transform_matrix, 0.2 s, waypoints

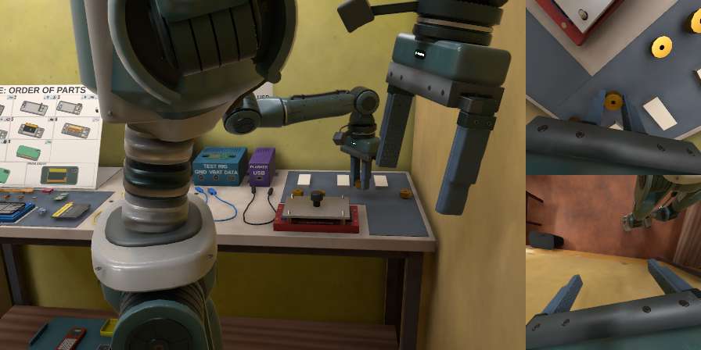R 224 -331 337, -17 2 -98, -1 100 2, 110. L 472 423 40, 0 0 -100, -31 95 0, 27. Base. Camera 1 -751 500, 18 93 -33, 98 -20 -3
right matrix: -0.985 -0.014 -0.173 0.224 -0.018 1.000 0.018 -0.331 0.173 0.020 -0.985 0.337; gripper: 0.110
left matrix: -0.952 -0.306 0.002 0.472 -0.306 0.952 0.003 0.423 -0.003 0.002 -1.000 0.040; gripper: 0.027
base: 0.000 0.000 0.000

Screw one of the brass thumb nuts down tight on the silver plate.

right matrix: -0.985 -0.014 -0.172 0.224 -0.018 1.000 0.018 -0.331 0.172 0.020 -0.985 0.337
left matrix: -0.691 -0.723 -0.001 0.438 -0.723 0.691 -0.005 0.415 0.004 -0.003 -1.000 0.054; gripper: 0.023
